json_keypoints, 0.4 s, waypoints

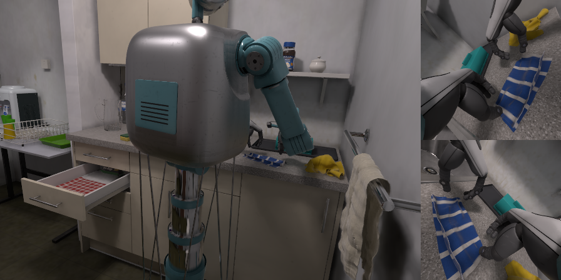R 506 -171 361, 3 1 -100, 93 37 3, 32, tips 15 23 124, 21 70 125, 4 71 125. L 504 -25 361, 2 -1 -100, -84 53 -3, 33, tips 15 -23 124, 21 -71 125, 4 -71 125. Base. Camera -700 -571 706, 80 55 -25, 57 -82 5
{"right": {"points": [503.0, -171.9, 480.9, 481.7, -180.4, 360.2, 530.5, -161.1, 361.7], "thumb": [15.2, 22.9, 124.2], "index": [20.9, 70.2, 125.2], "middle": [4.4, 70.7, 124.9]}, "left": {"points": [501.1, -23.4, 480.9, 481.9, -10.9, 360.3, 526.3, -39.0, 361.7], "thumb": [15.1, -23.2, 124.1], "index": [20.9, -70.8, 125.3], "middle": [3.9, -71.0, 125.3]}, "base": [0.0, 0.0, 0.000]}

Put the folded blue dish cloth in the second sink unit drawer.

{"right": {"points": [500.1, -159.8, 487.6, 484.6, -176.8, 367.0, 520.3, -138.3, 368.4], "thumb": [15.5, 22.8, 124.2], "index": [20.7, 70.3, 125.3], "middle": [4.2, 70.6, 124.7]}, "left": {"points": [475.8, -38.9, 487.0, 465.0, -18.8, 366.3, 490.5, -64.7, 367.8], "thumb": [14.6, -22.6, 124.9], "index": [20.8, -71.1, 125.5], "middle": [3.9, -70.8, 125.7]}, "base": [-0.1, 0.1, 0.000]}
